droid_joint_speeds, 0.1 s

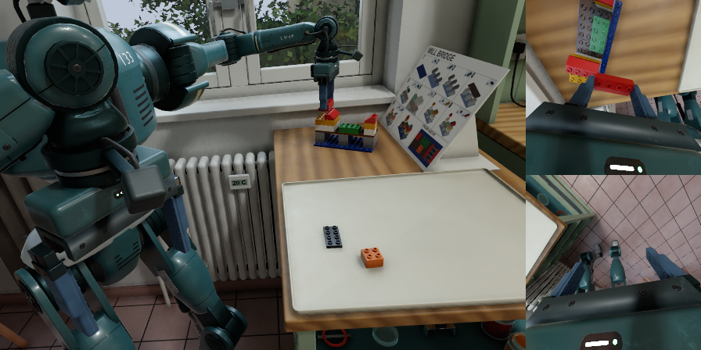R joints 78 44 -58 119 -85 115 -106, 376 -178 1075, 0 0 -100, 0 -100 0, 110. L joints 98 110 -90 93 -92 97 -10, 244 632 1010, 0 -1 -100, 13 -99 1, 62. Torso joints 418. Base. Camera 636 -314 1315, -50 73 -47, 84 53 -9

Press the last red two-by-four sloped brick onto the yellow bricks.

[0.01, 0.00, 0.00, -0.02, 0.01, 0.01, -0.01, 0.00, -0.08, -0.02, 0.07, -0.69, -0.06, 0.03, -0.77, 0.52, -0.005, 0.000, 0.000, 0.00]
